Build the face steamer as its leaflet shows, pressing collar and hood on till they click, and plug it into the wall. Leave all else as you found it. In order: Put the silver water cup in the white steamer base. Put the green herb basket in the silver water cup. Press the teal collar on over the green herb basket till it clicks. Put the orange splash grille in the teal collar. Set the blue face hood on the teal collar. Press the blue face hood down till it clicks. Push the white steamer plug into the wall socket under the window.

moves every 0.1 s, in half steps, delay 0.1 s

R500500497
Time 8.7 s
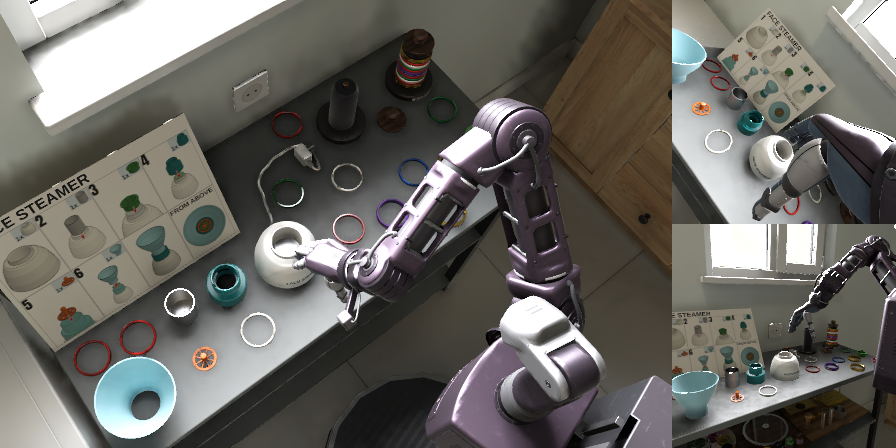C566 R513768342500600500422500562081t513490603i518589604m503590605r489590602l476588586e575695371

B504504503
B512514511
B522526519
B529534525
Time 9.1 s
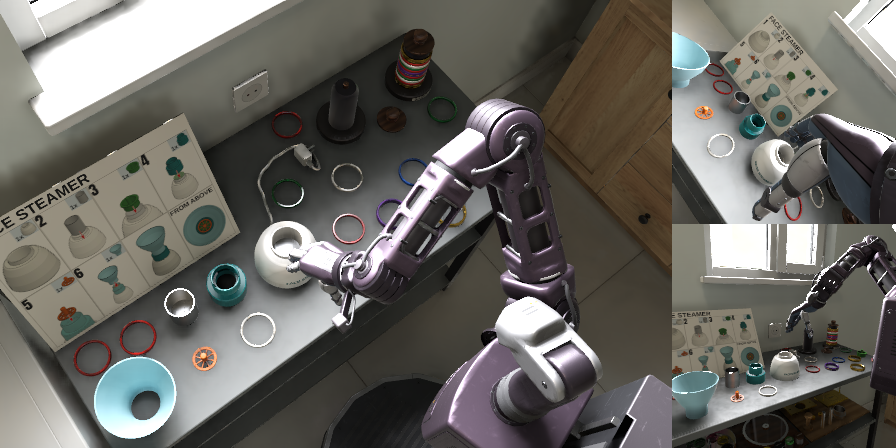C566 R505767338499600500420499560081t513490603i518589604m503590605r489590602l476588586e565695369

B531536527
B526530523
B517520515
hold
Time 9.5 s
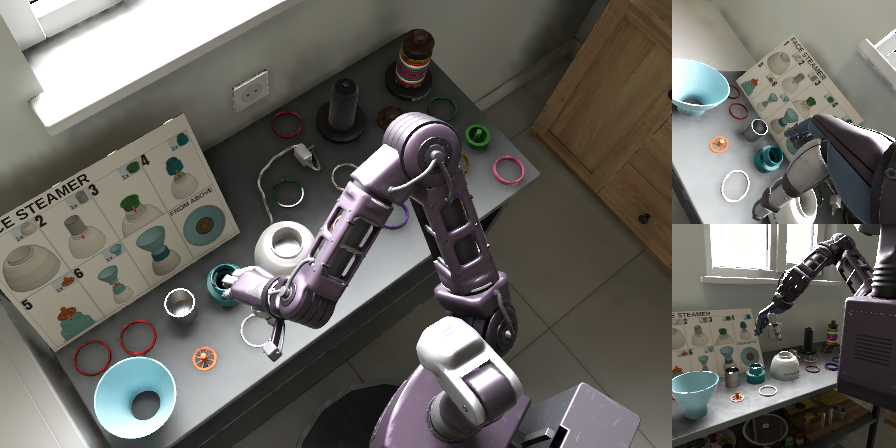C566 R481768328500600500416501554081t513490603i518589604m503590605r489590602l476588586e542695364

hold
hold
hold
hold
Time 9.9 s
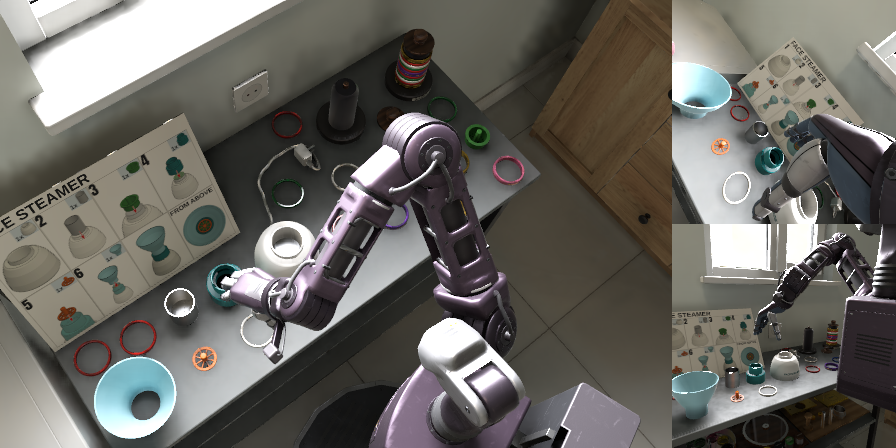C566 R484768329500600500416500554081t513490603i518589604m503590605r489590602l476588586e542695364

hold
hold
hold
hold
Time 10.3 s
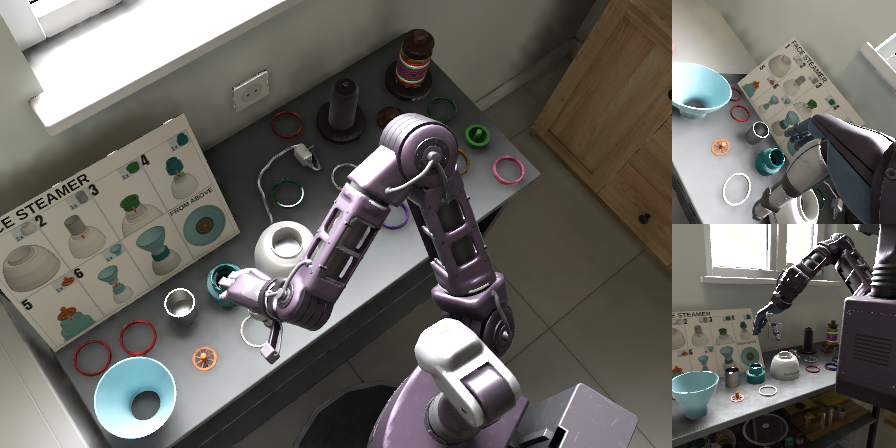C566 R483768329500600500416500554081t513490603i518589604m503590605r489590602l476588586e542695364

Rr500497501
Ri501500500m501500500r500480500l501490505
Ri502500500r501451484l504464503
Rm502500500r502450462l506447484
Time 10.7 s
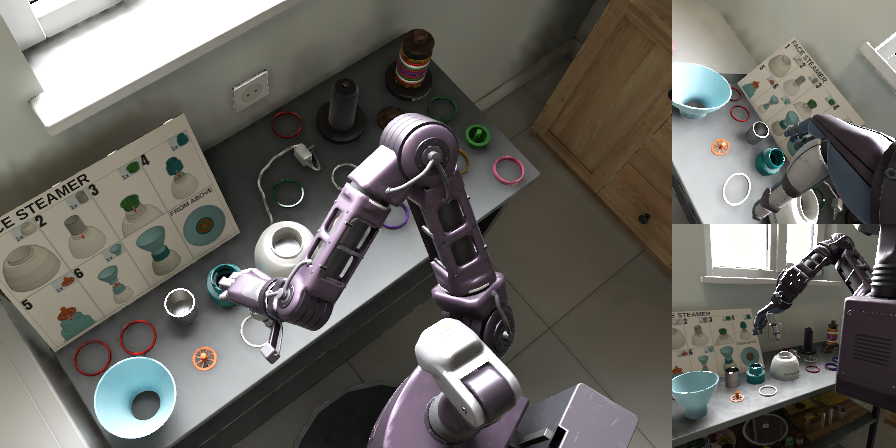C566 R483768329500600500416500554081t513490603i519589604m504590605r490564601l478573592e542695364

Rr502470458l504459461
Rr501492473l502483464
Rl500500480
Rl501500496
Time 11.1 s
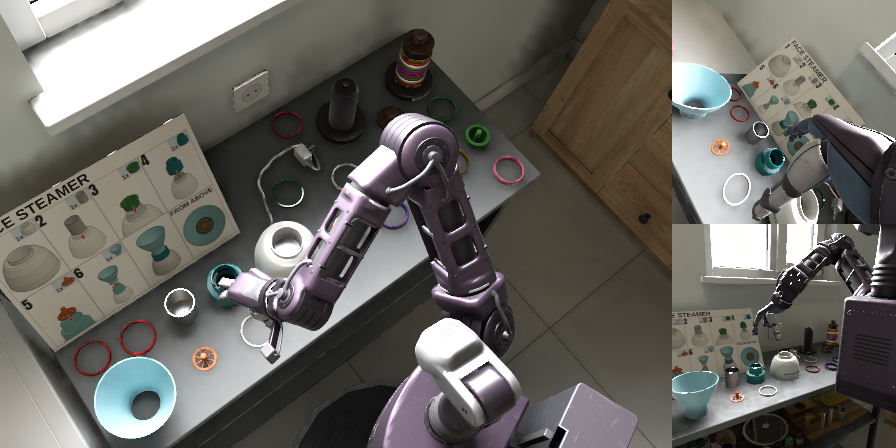C566 R483768329500600500416500554081t513489603i520589604m505590605r491533559l482532552e542695364

R494504500500498500500t500505501i500492501m500495500r500500496l500500498
R480514506500492500500
R465528513500484500500t500505501m500495500
R448544521500476500500t500505500m500495500
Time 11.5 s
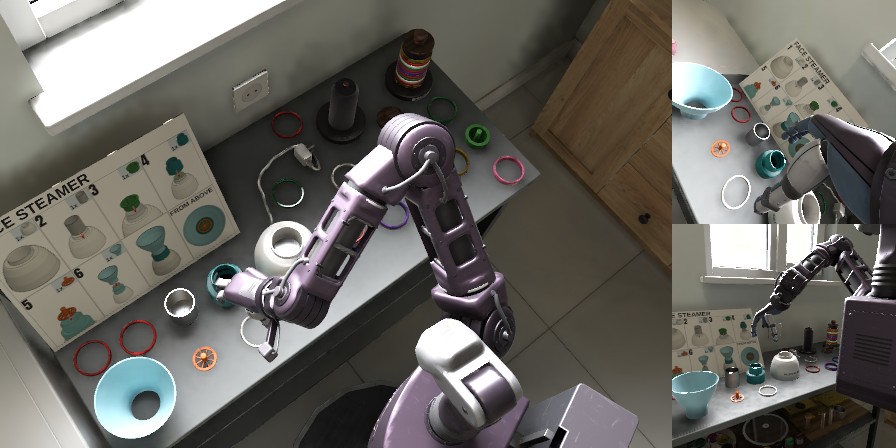C566 R479770330500600500413500550076t513494604i520581605m505585605r491533555l482532551e540698366

R435554525500468500500t500511502i500496501l501500499
R423564531501464501500t500501500i500499500m500499500e466560528
R418570533501462501500t500499500i500501500m500499500e463562522
R418570533501460501500t500497499
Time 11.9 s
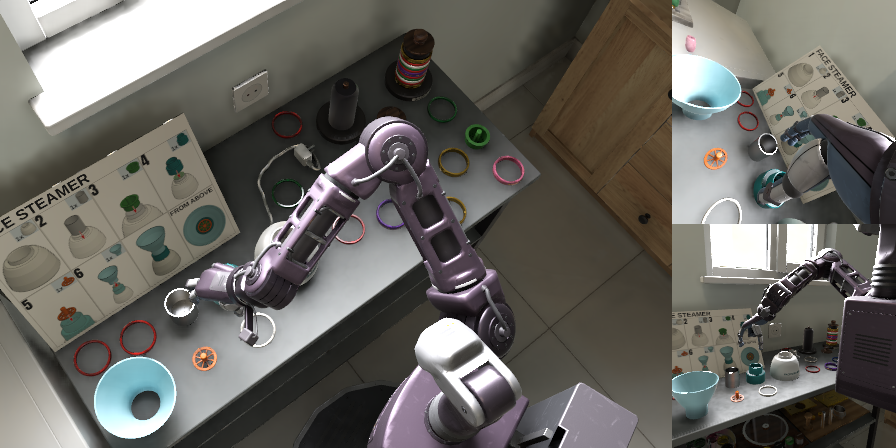C566 R465783336500600500404500528069t513499605i520580606m505581605r491533555l482532550e533710371

R423568531501460501500i500501500
R432562528501466501500
R445554521501472501500
R460542514500478503500e479548507
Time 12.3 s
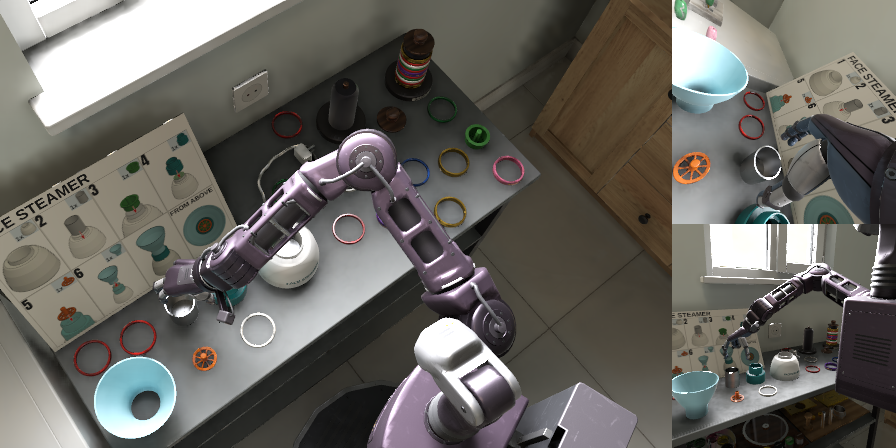C566 R451796342501600500400501504070t513498604i520581606m505581605r491533555l482532550e526722373

R474530508499484501500e489546511
R489516503
hold
R500498497501500501500
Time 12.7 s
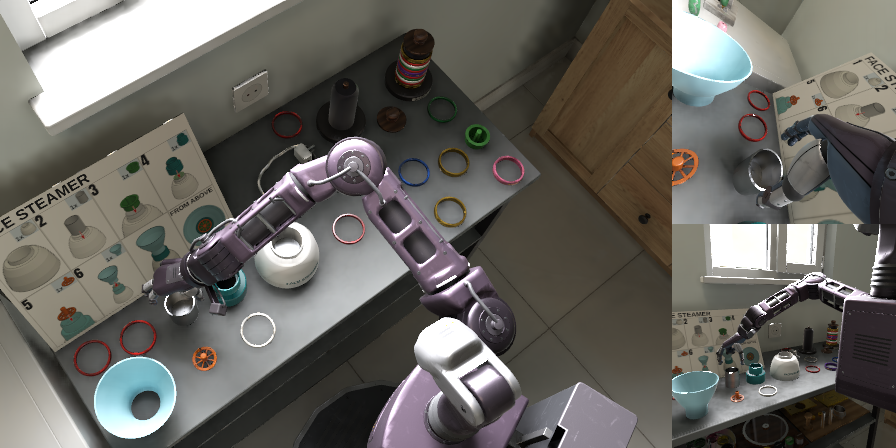C566 R448800344500600500400500497070t513498604i520581606m505581605r491533555l482532550e525728374

hold
R500500497
R500508497
R501516496
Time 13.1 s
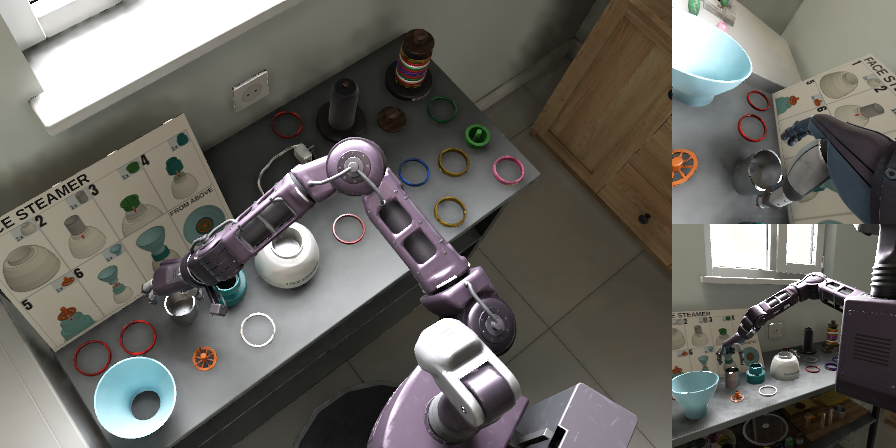C566 R448800344500600500400500497070t513498604i520581606m505581605r491533555l482532550e525728374

R500526497
R500530497
R501530499
R501526499
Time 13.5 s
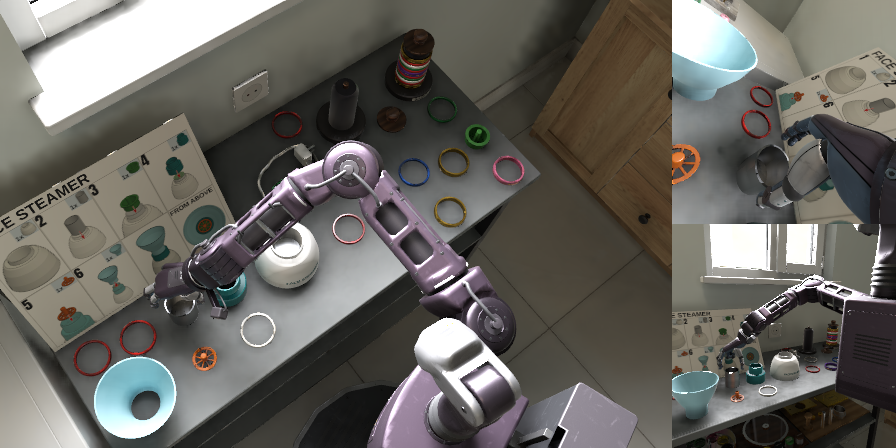C566 R448806344500600500400500497070t513498604i520581606m505581605r491533555l482532550e524732375

R500516497
R501506496
hold
hold
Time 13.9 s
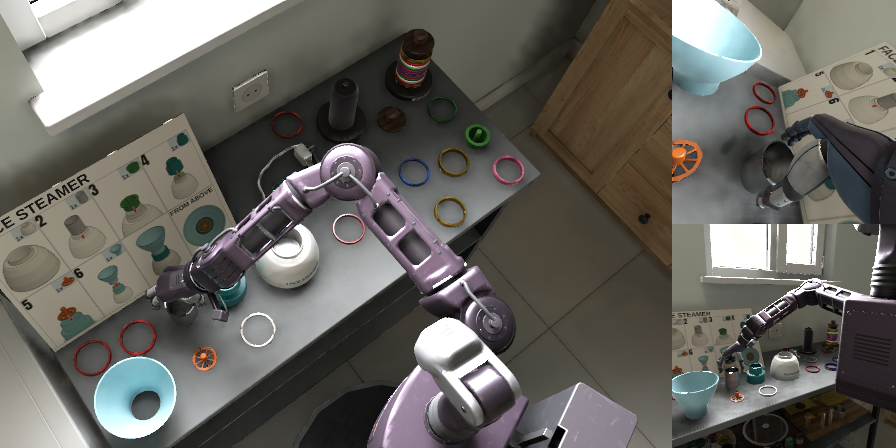C566 R448808344500600500400500497070t513498604i520581606m505581605r491533555l482532550e523734375

hold
hold
R500498497
R501498496
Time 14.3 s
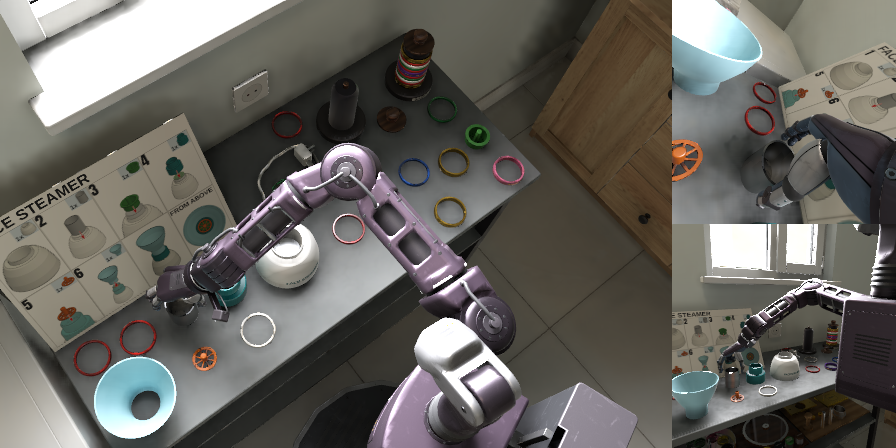C566 R448808344500600500400500497070t513498604i520581606m505581605r491533555l482532550e523734375

hold
hold
R500498497t500503500i500499500m500498500
Rt500505500i500496500m500495500
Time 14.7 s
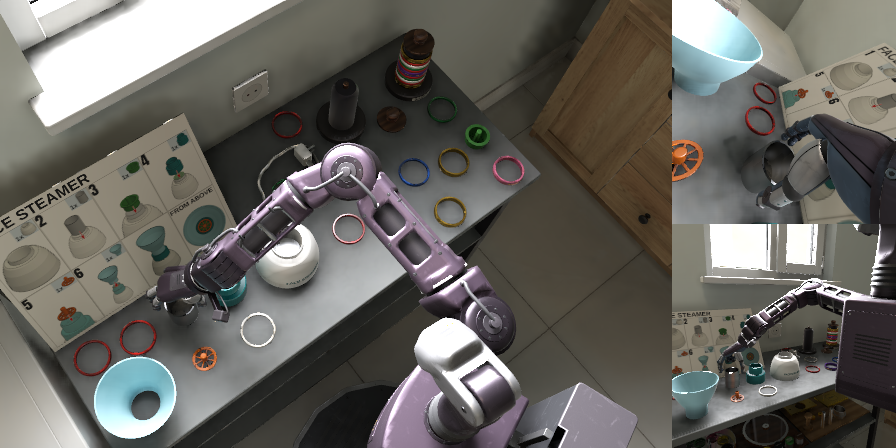C566 R448808344500600500400500497069t513499604i520581606m505580605r491533555l482532550e523734375

Rt500505500m500495500
Rt500505500i500496500m500495500
Rt500505500i500496500m500495500
Rt500505500i500496500m500495500
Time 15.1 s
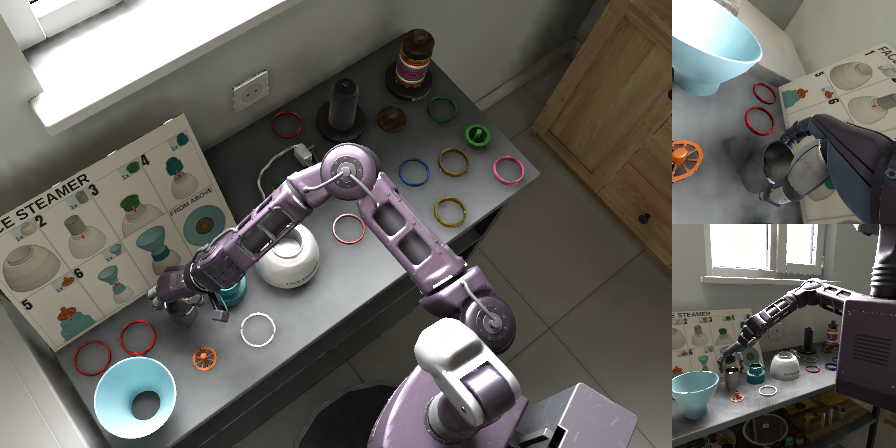C566 R448808344500600500400500497057t513505605i520575606m505574605r491533555l482532550e523734375

Rt500505500i500496500m500495500
Rt500499500i500496500m500498500
Rt500499500i500496500m500501500
Ri500496500
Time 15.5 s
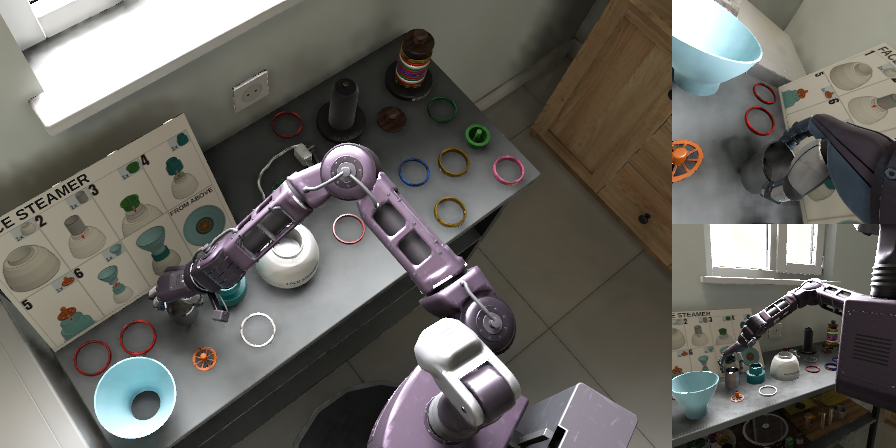C566 R448808344500600500400500497053t513506604i520571606m505572605r491533555l482532550e523734375

Rt500501500i500501500m500499500
Rt500507500i500499500m500496500
Rt500511500i500497500m500494500r500500498l500500498
Rt500513499i500494499m500494499
